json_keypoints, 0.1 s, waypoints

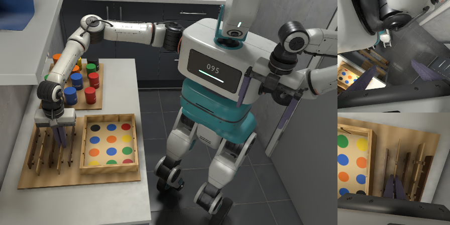R 548 -365 33, 0 0 -100, 71 -71 0, 4. L 217 215 333, 0 0 -100, 0 100 0, 128. Base. Camera 933 326 911, -62 -38 -68, -59 80 9
{"right": {"points": [548.1, -365.6, 152.7, 539.6, -356.7, 32.8, 556.7, -373.9, 32.7]}, "left": {"points": [217.0, 214.8, 453.1, 217.2, 288.5, 332.9, 217.4, 140.5, 333.2]}, "base": [0.0, 0.0, 0.000]}

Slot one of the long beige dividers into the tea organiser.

{"right": {"points": [548.4, -365.9, 180.1, 541.0, -358.6, 60.2, 555.0, -372.9, 60.1]}, "left": {"points": [217.1, 214.5, 453.1, 217.2, 288.3, 333.0, 217.4, 140.3, 333.3]}, "base": [-0.5, 0.0, 0.000]}
